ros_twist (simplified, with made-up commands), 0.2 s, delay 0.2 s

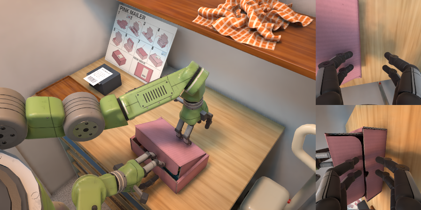R 434 -40 875, 84 -8 -53, -53 5 -85, 38, tips 18 -29 147, 18 25 147, -18 25 147, -18 -25 146. L 622 -57 909, 13 -6 -99, 99 -9 13, 74, tips 18 45 147, 18 -45 146, -18 -46 146, -18 45 147. Base. Camera 147 -325 1580, 51 48 -71, 68 -73 0

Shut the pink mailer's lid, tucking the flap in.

right_twist: {linear: {x: -0.015, y: 0.004, z: -0.015}, angular: {x: 0.00, y: 0.00, z: 0.00}}
right_gripper: {position: 0.040}
right_thumb: {thumb_x: -0.001, thumb_y: 0.006, thumb_z: 0.001}
right_index: {index_x: 0.000, index_y: 0.000, index_z: 0.000}
right_middle: {middle_x: 0.000, middle_y: 0.000, middle_z: 0.000}
right_ring: {ring_x: 0.000, ring_y: 0.000, ring_z: 0.000}
left_twist: {linear: {x: -0.006, y: 0.001, z: -0.017}, angular: {x: 0.00, y: 0.00, z: 0.00}}
left_gripper: {position: 0.087}
left_thumb: {thumb_x: 0.000, thumb_y: 0.000, thumb_z: 0.000}
left_index: {index_x: 0.000, index_y: 0.000, index_z: 0.000}
left_middle: {middle_x: 0.000, middle_y: 0.000, middle_z: 0.000}
left_ring: {ring_x: 0.000, ring_y: 0.000, ring_z: 0.000}
cmd_vel: {linear: {x: 0.000, y: 0.000}, angular: {z: 0.00}}
